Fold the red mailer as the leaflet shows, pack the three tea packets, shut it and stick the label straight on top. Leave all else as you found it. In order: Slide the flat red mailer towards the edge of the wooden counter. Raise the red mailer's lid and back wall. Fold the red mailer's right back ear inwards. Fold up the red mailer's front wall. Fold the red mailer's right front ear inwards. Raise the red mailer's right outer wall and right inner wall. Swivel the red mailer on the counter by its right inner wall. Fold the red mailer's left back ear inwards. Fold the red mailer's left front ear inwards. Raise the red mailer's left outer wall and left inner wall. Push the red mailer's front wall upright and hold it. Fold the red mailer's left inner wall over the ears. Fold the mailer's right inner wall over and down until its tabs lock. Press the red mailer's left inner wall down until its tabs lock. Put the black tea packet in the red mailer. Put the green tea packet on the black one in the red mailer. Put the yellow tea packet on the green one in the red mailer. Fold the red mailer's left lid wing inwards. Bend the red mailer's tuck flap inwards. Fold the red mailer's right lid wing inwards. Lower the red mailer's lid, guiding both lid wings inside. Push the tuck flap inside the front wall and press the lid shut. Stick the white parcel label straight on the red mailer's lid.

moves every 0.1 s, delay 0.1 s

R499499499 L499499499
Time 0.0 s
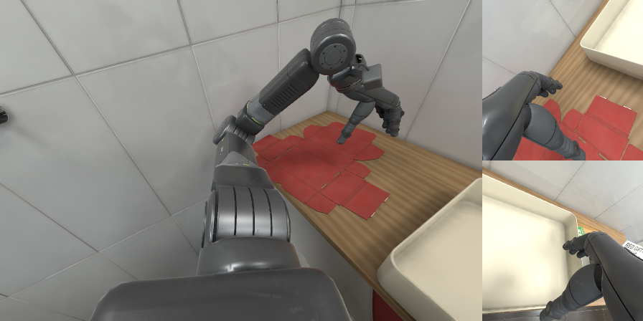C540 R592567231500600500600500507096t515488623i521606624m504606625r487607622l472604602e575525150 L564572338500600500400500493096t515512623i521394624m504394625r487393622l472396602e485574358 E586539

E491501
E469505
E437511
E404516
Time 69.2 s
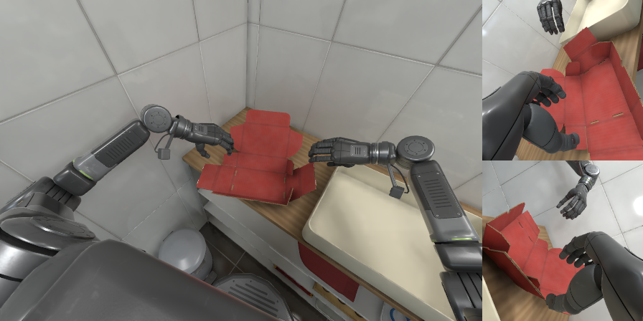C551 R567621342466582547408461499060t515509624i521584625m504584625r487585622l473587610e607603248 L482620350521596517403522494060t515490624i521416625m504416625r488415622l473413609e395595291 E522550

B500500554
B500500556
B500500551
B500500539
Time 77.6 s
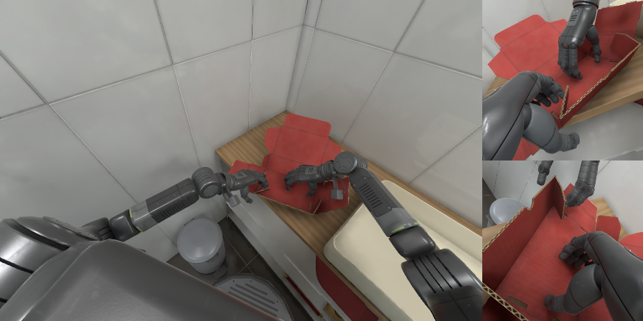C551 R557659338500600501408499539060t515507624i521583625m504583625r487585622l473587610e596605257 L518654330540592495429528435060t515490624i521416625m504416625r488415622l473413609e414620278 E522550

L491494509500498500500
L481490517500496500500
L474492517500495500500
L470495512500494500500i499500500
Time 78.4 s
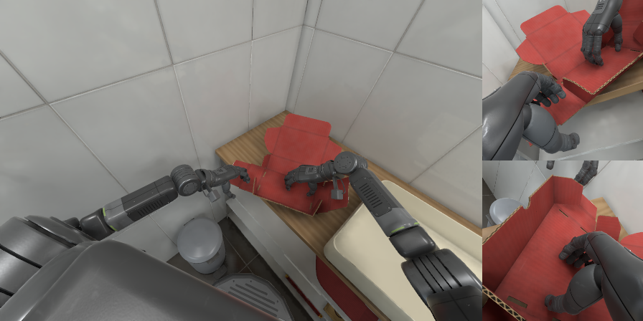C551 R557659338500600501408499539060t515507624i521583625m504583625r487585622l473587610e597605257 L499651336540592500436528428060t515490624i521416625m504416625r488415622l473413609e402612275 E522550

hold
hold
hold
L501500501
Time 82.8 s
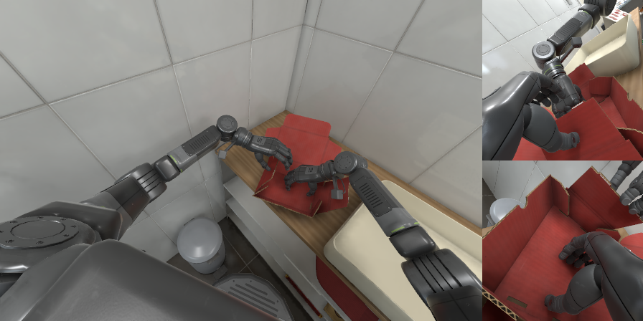C551 R557659338500600501408499539061t516507624i521583625m504583625r487585622l473587610e596605257 L532631346549586483420552531057t515488624i521416625m504416625r488415622l473413609e437606311 E522550

L471479515508500522500t500499500
L475476514508500521500t500502500
L484480510506500516500t500503500
L493490505t501504500
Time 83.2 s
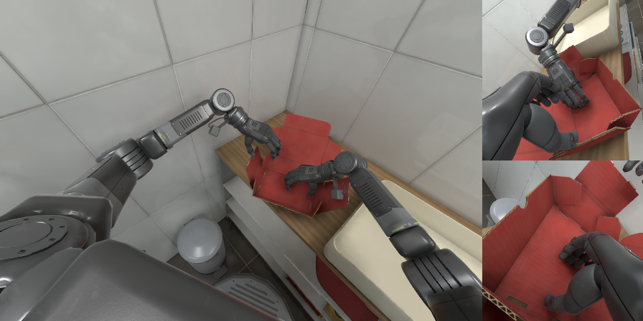C551 R557659338500600501408499539061t516507624i521583625m504583625r487585622l473587610e596605257 L519622352520598493409521535057t514487624i521416625m504416625r488415622l473413609e430592319 E522550

hold
hold
hold
hold
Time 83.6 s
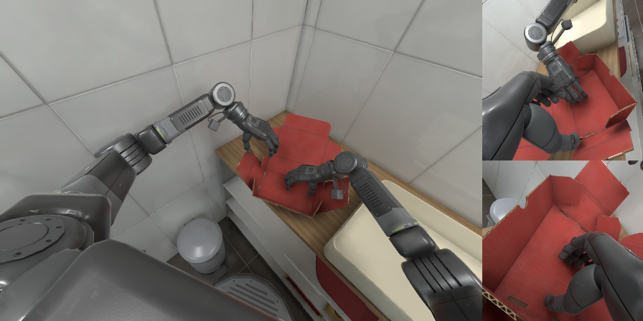C551 R557659338500600501408499539061t516507624i521583625m504583625r487585622l473587610e596605257 L518621353517598494408518536060t515491624i521416625m504416625r488415622l473413609e430590320 E522550

hold
L501500499
L501500498
L501499499
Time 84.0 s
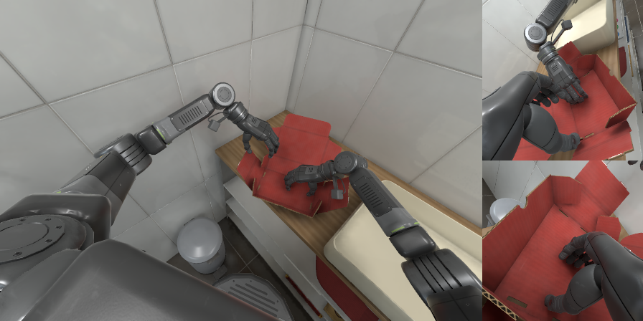C551 R557659338500600501408499539061t516507624i521583625m504583625r487585622l473587610e596605257 L518621353517598494408518536060t515491624i521416625m504416625r488415622l473413609e430590320 E522550

hold
hold
R501492496499502500500 L499502506496493502500t500503500i500497500m500497500r500497500l500497500
R499476495499505500500i500502500m500502500r500501500 L496504512492485504500t500508500i500492500m500492500r500492500l500493498
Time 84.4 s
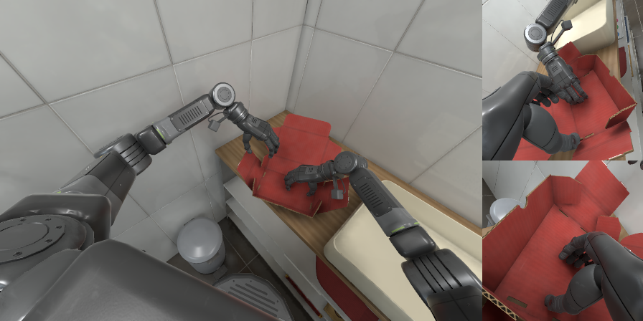C551 R557658337500600500408500539060t515508624i521583625m504584625r487585622l473587610e597605256 L518622354516598493407518532061t515491624i521415625m504415625r488415622l472412609e430590320 E522550

R492461494499515499500t499500500i500502500m500502500r500502500l500501500 L494504515490482505500t500514500i500486500m500486500r500487500l500490496
R485457489499526497500t499499500i500503500m500502500 L493503514491481506500t500513501i500484500m500483501r500487500l500491496
R481462486498533497500 L494503513491480506500t500514499i500487499m500486500r500488500l499487494
R481470486498535497500t500499500 L494504513490479505500m500491500
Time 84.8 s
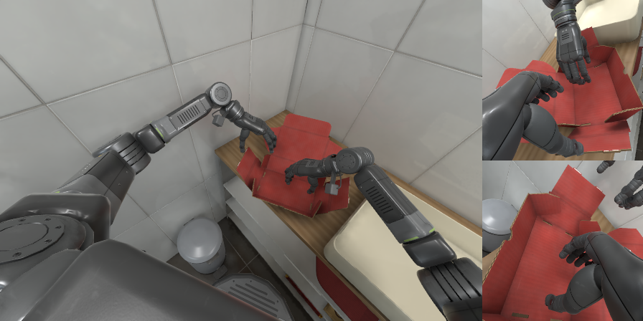C551 R552643333503600498426504567063t515508624i521586625m504586625r487586622l472588609e602605251 L515624359511598482401512503095t515507624i521397625m504397626r487399622l473402606e429589320 E522550

R483483487497536497500l500501500 L495505514490479505500i500497499r500494500
R485495487497537497500 L495505515490479506500
R486501487497537497500 L495504515491478506500t500501500
R486503487497537497500 L495504514491478506500
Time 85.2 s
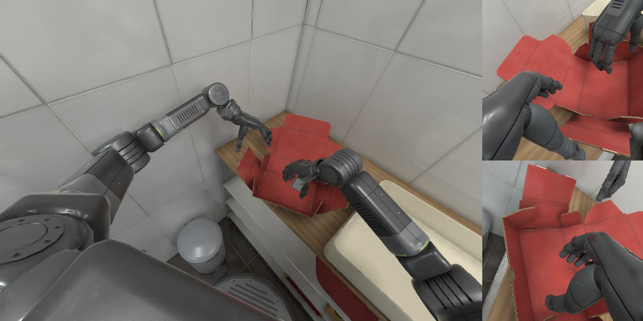C551 R546639328505600492464509593064t515508624i521586625m504586625r487586622l473588609e600608250 L513626365511595472403504474096t515511623i521395624m504394625r487393622l472396602e429588320 E522550

R487503487497537496500 L494504512491478506500e499493503
R487505487497537496500 L494504512491478506500
R489510489498531497500 L494504513491478506500
R492517492498523498500e480509502 L495505512491478506500
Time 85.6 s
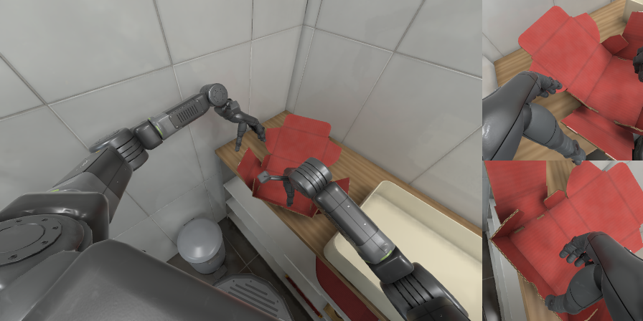C551 R540642323503599486520513597064t515508624i521586625m504586625r487586622l473588609e586616251 L510629371514591462419488442096t515512623i521394624m504394625r487393622l472396602e429586321 E522550

R497526495499513498500 L497504511492478506500
R500531497 L497504511492478507500
R500522498500501500500 L496504511493478506500
L496504511494478506500
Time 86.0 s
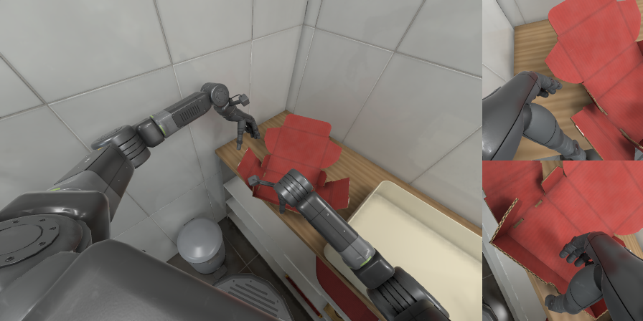C551 R539652321503599484532514594064t515508624i521586625m504586625r487586622l473588609e583618250 L509630376518588457440475424096t515512623i521394624m504394625r487393622l472396602e430585322 E522550

R500500499 L496504510494479505500
L496503509494481505500
L498502505496488503500
L500500501
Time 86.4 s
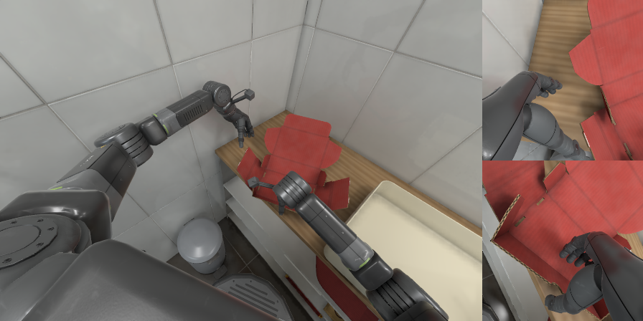C551 R539653322503599484532514594064t515508624i521586625m504586625r487586622l473588609e582619249 L507632380525586455467464413096t515512623i521394624m504394625r487393622l472396602e433584323 E522550

hold
hold
hold
hold
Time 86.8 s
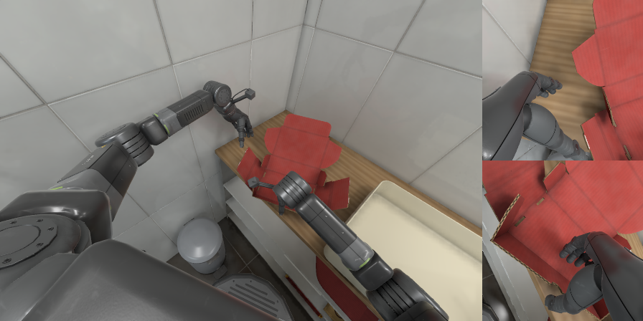C551 R539653322503599484532514594064t515508624i521586625m504586625r487586622l473588609e582619249 L507632380525586455467464413096t515512623i521394624m504394625r487393622l472396602e433584323 E522550

L500498498
hold
hold
L500498499
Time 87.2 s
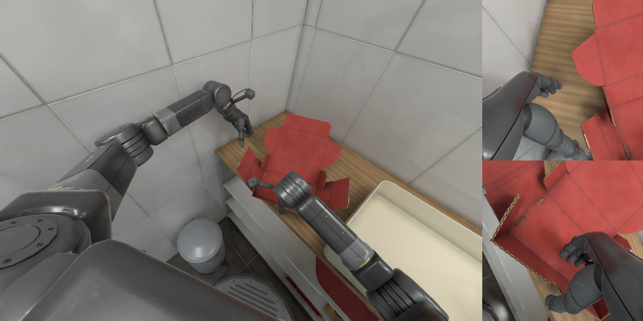C551 R539653322503599484532514594064t515508624i521586625m504586625r487586622l473588609e582619249 L507632380525586455467464413096t515512623i521394624m504394625r487393622l472396602e432584323 E522550

hold
Rt500503500i500497500m500497500r500497500l500500499
R501501500498500501500t500508500i500491500m500492500r500492500l500494500
R502504501496500501500t500512500i500488500m500488500r500488500l500491500
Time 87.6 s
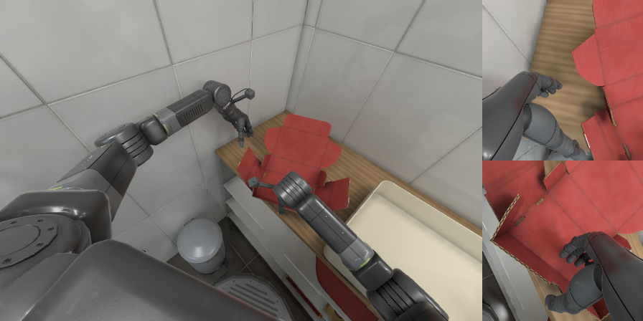C551 R539653322503599483532515594058t515510624i521583625m504583625r487583622l473586610e582618249 L507632380525586455467464413096t515512623i521394624m504394625r487393622l472396602e432584323 E522550

R502505502495500502500t500511500i500488500m500488500r500488500
R502505502495500502500t500510500i500488500m500488500r500488500l500492499
R502503502496500502500t500510500i500488500m500488500r500488500l500491499
R502502502496500501500t500510500i500488500m500488500r500488500l500490500
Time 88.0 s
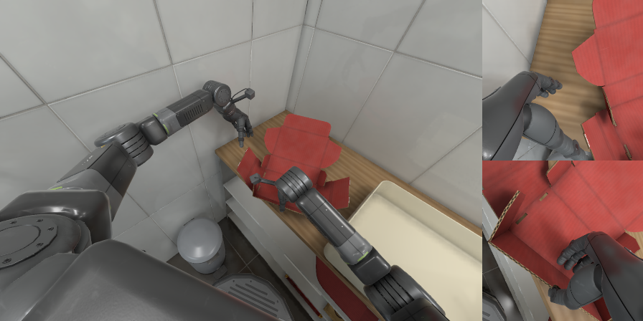C551 R539655322500597477531522592034t515521625i521570625m504570625r487570622l473576609e581618250 L507632380525586455467464413096t515512623i521394624m504394625r487393622l472396602e432584323 E522550

R501502502496500501500t500499500i500501500m500501500r500496500l500492500
R501501502496500502500t500501498i500502499m500504499
R501501502495500502500t501506498i499500499m500504499
R502500502495500502500t501517496i499489498m500493499r500497500l500495500
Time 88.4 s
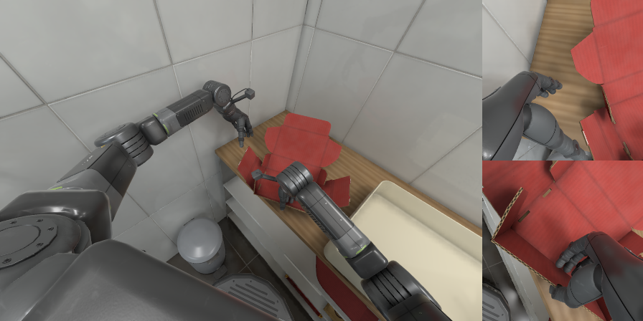C551 R540656324498595470531530590025t515526623i521566625m504567625r487564622l473567609e580617253 L507632380525586455467464413096t515512623i521394624m504394625r487393622l472396602e432584323 E522550

R502500502495500501500t501515497r500494500l500493500
R502500502496500501500t500510498
R501501501495500502500i500491497m500496499r500496500l500496500
R501501501495500502500r500497500l500498500
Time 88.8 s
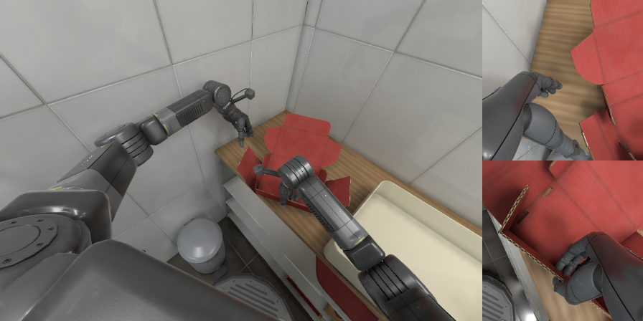C551 R540656325496593463530536588008t516537622i520559625m504559624r487558622l473560609e579615256 L507632380525586455467464413096t515512623i521394624m504394625r487393622l472396602e432584323 E522550

R501501501495500502500t500504499i500493498m500498500l500498500
R501500501495500502500
R501500501496500502500t500505499r500499500
R501501501496500501500m500499500r500499500l500499500
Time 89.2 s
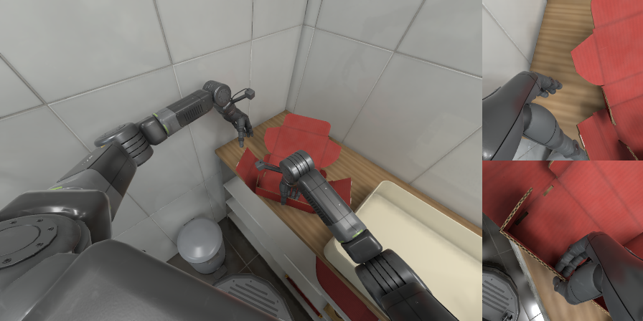C551 R540657326493590457529543586005t515537622i521557624m504558624r487556622l473558609e577614258 L507632380525586455467464413096t515512623i521394624m504394625r487393622l472396602e432584323 E522550

Rt501505499i500494499m500498500l500498500
Rt501505499r500498500
R501502499499500501500t501506499l500498500
R501505499i500494498m500498499r500498500
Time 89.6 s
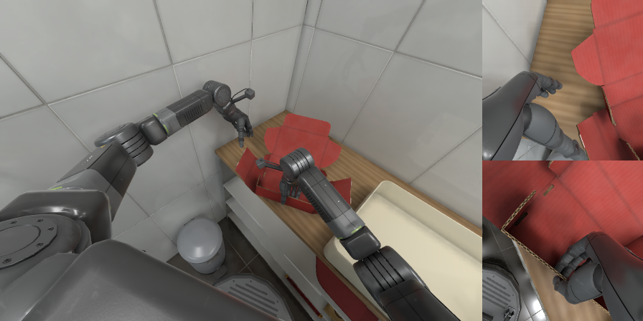C551 R540657326493589455529545585003t516537622i521556624m504556624r487554622l472556609e577613259 L507632380525586455467464413096t515512623i521394624m504394625r487393622l472396602e432584323 E522550

R501505498499499500500t500507498l500498500
R502505497r500499500
R504504496500498500500m500499500
R506504495499498500500
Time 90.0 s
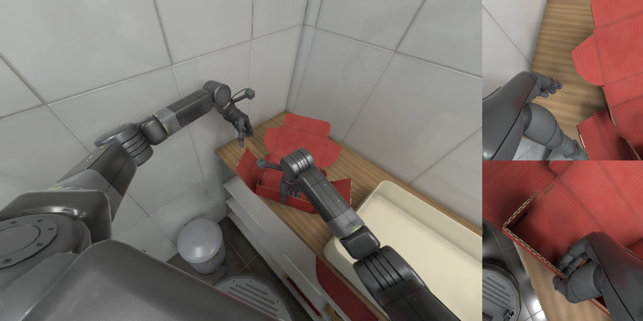C551 R541658326494589455528545585002t516538622i521554624m504555623r487553622l472554609e577613259 L507632380525586455467464413096t515512623i521394624m504394625r487393622l472396602e432584323 E522550

R508503495499497500500
R510502496499497500500t500506499i499498500
R511502496500497500500t500505499
R512502496500496500500i500498500m500501501
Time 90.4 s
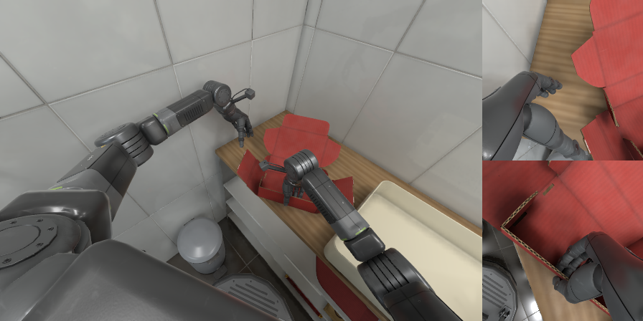C551 R544658326495589455524545586002t516537623i520554624m504554624r487553622l472554609e580613258 L507632380525586455467464413096t515512623i521394624m504394625r487393622l472396602e433584323 E522550

R511502496499496500500t499504499i500498500
R511501497499496500500t499502500i500499500
R510502497499497500500t499501500i500499500m500501500
R509503497500498500500t499500500i500501500
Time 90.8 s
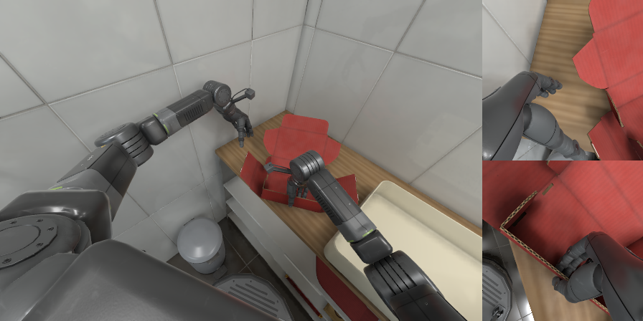C551 R548659325498589454519545587004t515535624i521554624m504555624r487553622l472554609e582613257 L507632380525586455467464413096t515512623i521394624m504394625r487393622l472396602e433584323 E522550

R507504497500498500500t499500500i500502501
R506505497t499500500i500503501m500501501
Rt499502499
Rm500502501
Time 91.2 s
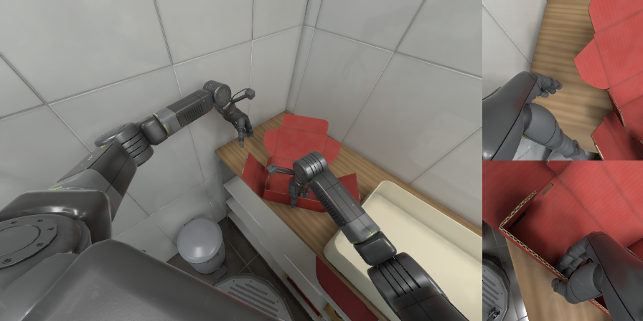C551 R549659325498589455517544588005t515533624i521552624m504554624r487553622l472554609e583613256 L507632380525586455467464413096t515512623i521394624m504394625r487393622l472396602e433584323 E522550

hold
Rt500504499
R503503497t500507498i500503501m500502501 L500499498500499500500
R503499497t500508498 L493501491499494495500
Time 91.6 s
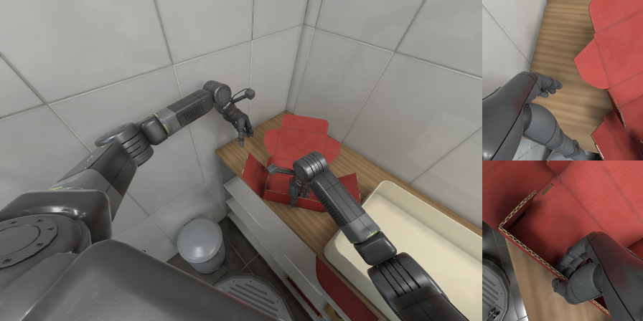C551 R549659325498589455517545588004t515534623i521552623m504554624r487553622l472554609e583613256 L507632380525586455467464413096t515512623i521394624m504394625r487393622l472396602e433584323 E522550

R503496497t500509498m500501501r500499500 L488505485497491491500
R502501497i500501500 L496519490496495492500
R501507498t500505499i500497500m500499500l500499500 L509532500495500493500
R502508499499500500500t500503499i500498500r501497499 L520534503494499491500
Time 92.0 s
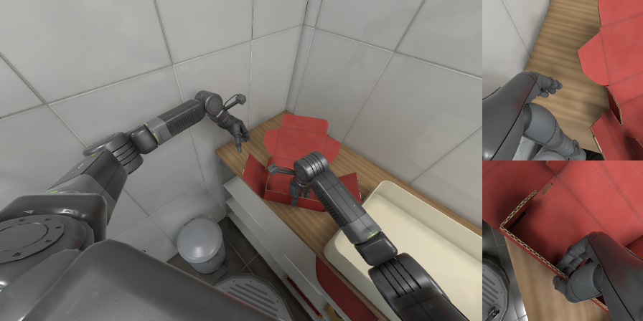C551 R550659325499589455518544588002t515537623i521554624m504555624r487552622l472554609e584613256 L506640377538580453469463413096t515512623i521394624m504394625r487393622l472396602e429590320 E522550

Rt500503499i500500501r501498499 L524527501494496488500e519516497
Rt500504499i500503501m500502501 L527516496492493484500
Rt500504499 L528507493490491481500
L531501492490494481500
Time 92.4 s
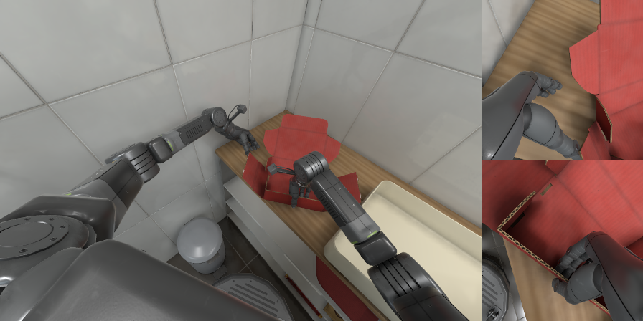C551 R550659325499589455518544588003t515534624i520551623m504553624r488550621l472553609e583613256 L518647376558563448468459415096t515512623i521394624m504394625r487393622l472396602e436597317 E522550

Rr500501500 L532498492491499482500
Rt500505499 L533495491493503485500
Rt500506499 L529493489497505489500
R501505496 L518488483506503493500
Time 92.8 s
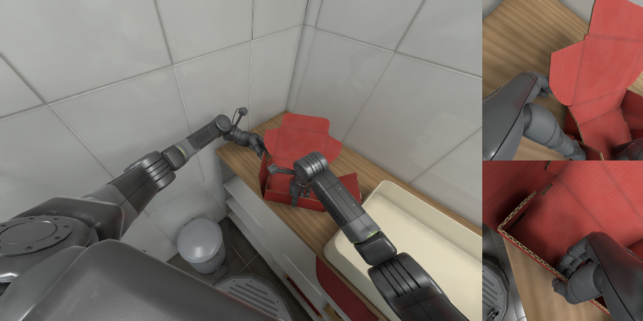C551 R550659325499589455518544588003t515534624i520551623m504553623r488551621l472553609e583613256 L531645372568543441457459420096t515512623i521394624m504394625r487393622l472396602e446601316 E522550

L505485476514499495500
Ri501504502 L497485472516496496500
Rm500503502 L497485470515496496500t501500500e459508481
Rt500505499 L498488471511496496500e465503484
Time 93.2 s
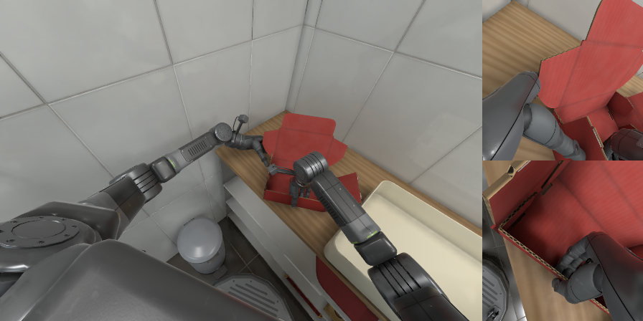C551 R550659325499589455518544588003t515534624i521552623m504553624r488551621l472553609e584613256 L531640363573550453458479412096t515512623i521394624m504394625r487393622l472395602e431606308 E522550

Rt500504499i500504502r500501500 L498491470506495497500i501501500e470502485
L499493471503493498500e475502484
Rt500503499 L500495473501491498500t501500500
Rm500504502 L505499480501487498500i500497499e493517476
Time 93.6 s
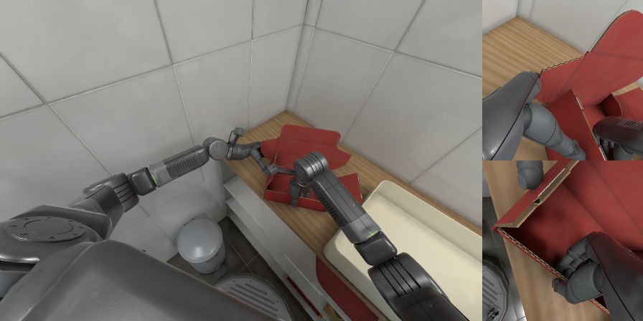C551 R550659325499589455518544588004t515533624i521552623m504553624r488552621l472553609e584613256 L530637353579550463465486407096t515512623i521398625m504394625r487393622l472395602e421607303 E522550

Rt501503500r499501500 L510504486502482498500e511536462
Rt501505499 L512509490505481498500i500496499e524545450
Rt501507499 L512513493509481499500e531544445
Rt501506499 L508517495511488501500t502500500
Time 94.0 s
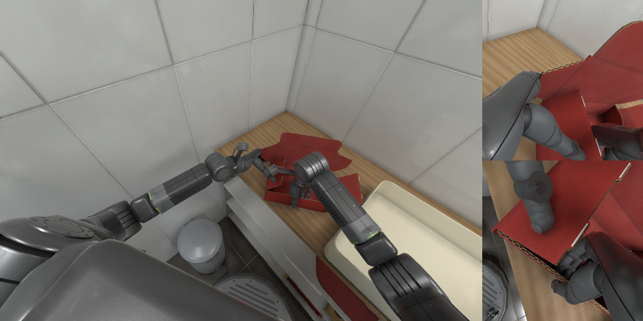C551 R550659325499589455518544588005t515532624i520551623m504553624r487553621l472553609e584613256 L533639349587547485488492401096t514513623i522393624m504393625r488393622l472395602e423619289 E522550

Rt501505499 L504519497511495501500i499500500
Rt501503499 L502517499508500502500t500498500
Lt498498500i499503501
Lt495499500
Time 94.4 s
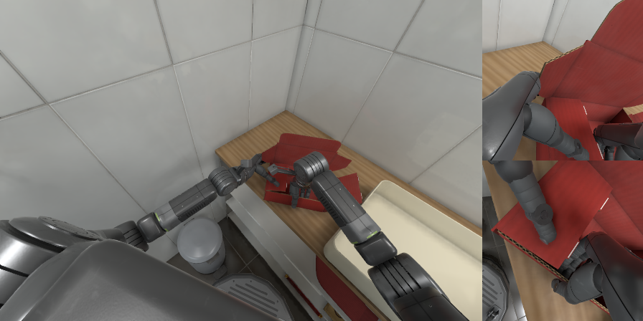C551 R550659325499589455518544588004t515533624i520551623m505553624r487553621l472553609e584613256 L533643350587549498494507400096t521514622i521390623m504393625r488393622l472395602e428626279 E522550

Rt500504499 Lt493501499i499505502
Rt500506499m499504502 Lt493502498
Lt492502498i500505502
Rt501506499 L502506499499501501500i500506502
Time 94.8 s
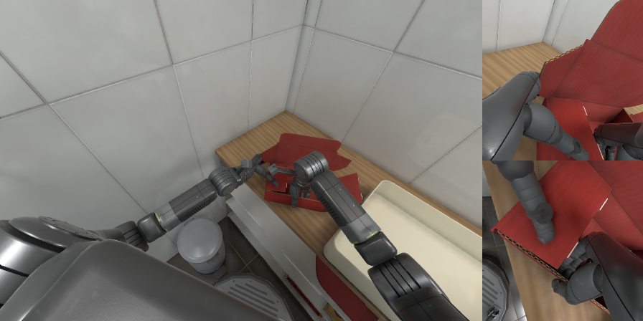C551 R550659325499589455518545588004t515533624i520551623m504552624r487553621l472553609e583613256 L533643350587549498494506400096t519515621i521391623m504393625r488393622l472395602e428626279 E522550

Rm500504502 L501507500495509504500t493500499i500506502
Rt501505499 L498509501491517507500i500506502
L495511503492520508500t494500499
Rt500503500 L494512504495518507500i500507503
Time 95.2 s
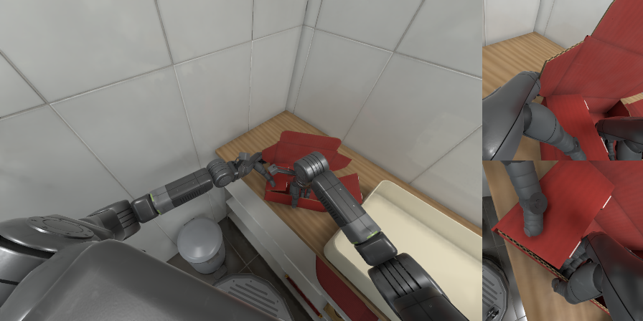C551 R550659325499589455518544588003t515533624i520551623m504553624r487553621l472553609e584613256 L533644350584552481479498402096t516515620i521392623m504393625r488393622l472395602e422618290 E522550

L494513503499515505500t494499500
L494514501502511503500i499507502
Rt501504499 L496513500i498507502
Rt501503499 L498511498502502502500t492497501
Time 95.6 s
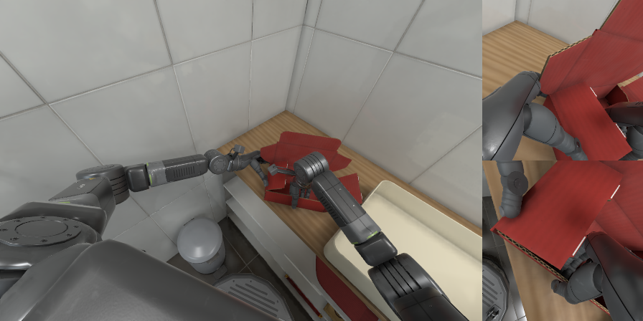C551 R550659325499589455518544588005t515531625i520551623m504552623r487553621l472553609e583613256 L530646351577554467462497407096t517518619i522395625m504393625r488393622l472395602e418600308 E522550

Ri501506502 Lt491496501
Li498504501
Rt500505499
Rt501507498i500506502 L502504496495500502500t500499501i499503501
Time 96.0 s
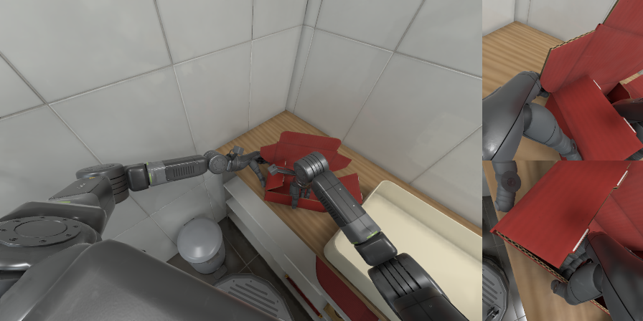C551 R550659325499589455518545588005t515531624i521550623m504552623r487553621l472553609e583613256 L529647351577555467462498408096t509515619i521396625m504393625r488393622l472395602e418600307 E522550

Rt501508498i500505502 L503500496486498503500t502500500i499502500
Rt501508498 L505499494483494504500t503500500
Rt501509498i500504502 L508499493488490503500t505500501i499502501
Rt501510498 L510501491494488503500t506499501
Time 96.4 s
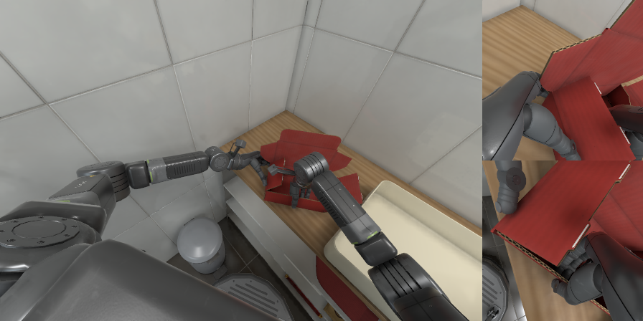C551 R550659325499589455518545588003t515533623i520550623m504552623r487553621l472553609e584613256 L530646350577552464468482407096t509516619i521395624m504393625r488393622l472395602e418599308 E522550

L510502491497486502500t506499502e509534473
L511506492506486500500t506498502e514547458
L510511492515487499500
Rt501508498i501505502 L507510493514491499500t502497501i500505502m500502500
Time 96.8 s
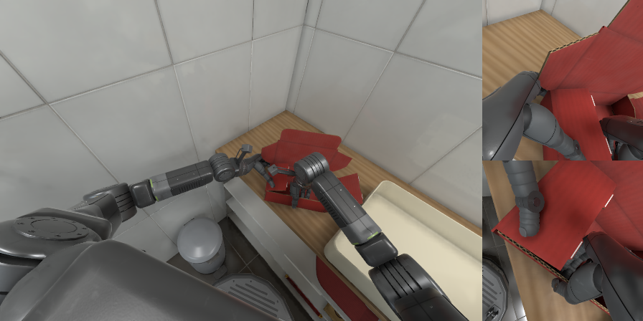C551 R550659325499589455518544588003t515534624i520551623m504552623r487553621l472553609e584614256 L533647349583553484488489401096t519520619i520393624m504393625r487392621l472395602e422615294 E522550

Lt498496501m500501500r500502500
Rt500506498 L503506497t495496501i501507502r500502500
Rt500506499 Lt494496502i501508503
Lt492495501i501509503
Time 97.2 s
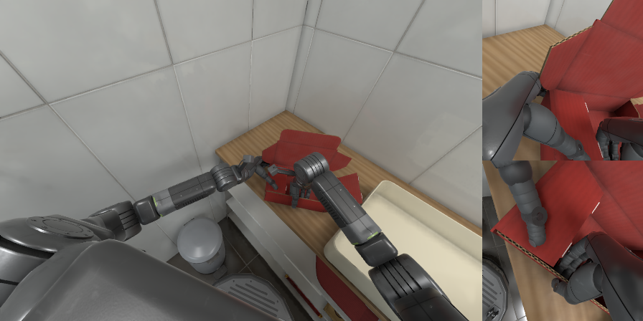C551 R550659325499589455518544588003t515533623i521551623m504552623r487553621l472553609e584614256 L533647349584553489491494401096t521520620i520392623m504394625r487393621l472395602e423618290 E522550

Rt501508498 L503506496501502502500t490495500i501509503
L500505498500509502500t489495501
Rt501508498 L496505500500515502500t487495501r501502501
L495507501504515502500t486495501i502510503
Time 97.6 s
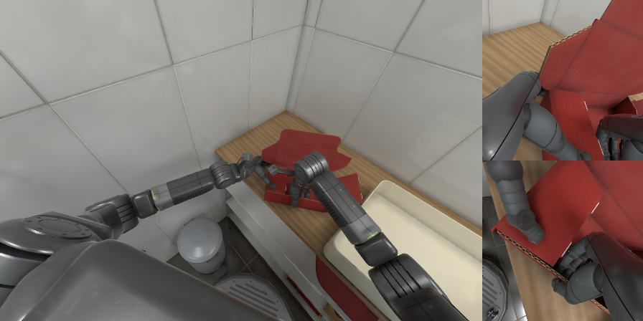C551 R550659325499589455518544588003t515534623i521551623m504552623r487553621l472553609e584614256 L533647349583553483484493402096t522517620i520392623m504393625r487393621l472395602e421615294 E522550

L495509501507512501500t485496501
Rt500508498 L497509501506507502500t483496500
Lt482496500r500499500
Lt481494500
